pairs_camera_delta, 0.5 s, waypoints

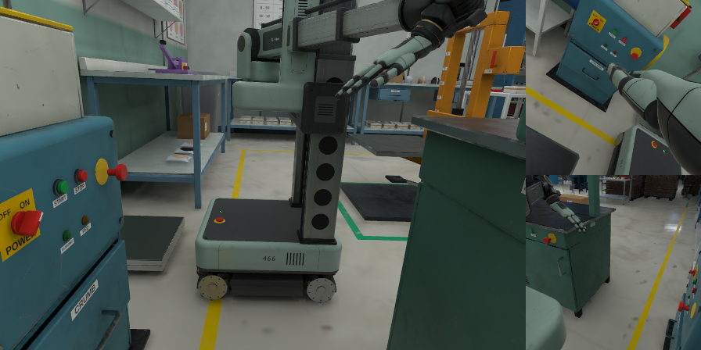R 262 -144 660, -4 95 29, -100 -3 -3, 30, tips 60 101 77, 27 140 101, 4 150 105, -17 142 101. Camera 851, 4 -96 -29

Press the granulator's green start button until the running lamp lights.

rotation rx=-0.1 ry=+0.0 rz=-0.1 grip=-30 thumb thumb_x=-26 thumb_y=-22 thumb_z=+19 index index_x=+2 index_y=-30 index_z=+20 middle middle_x=+2 middle_y=-111 middle_z=-40 ring ring_x=+7 ring_y=-104 ring_z=-42
